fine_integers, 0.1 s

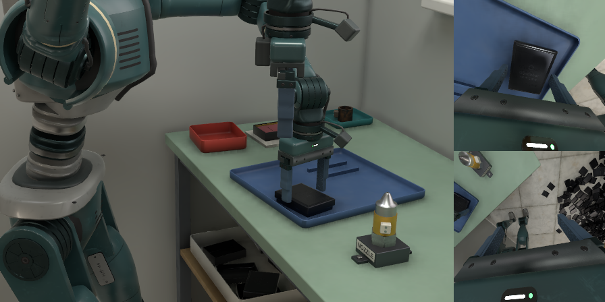R 401 -283 1173, 0 0 -100, 0 -100 0, 110. L 452 101 888, 0 1 -100, -76 -65 0, 85. Base. Camera 383 -1337 1514, -6 93 -35, 100 7 1
40057,-28273,117253,31410,4,10,11000,45239,10060,88820,-28520,13033,32,8538,0,0,0

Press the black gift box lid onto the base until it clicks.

40080,-28271,117202,31412,3,2,11000,45269,10058,88027,-28516,13029,-26,8538,-6,-1,0
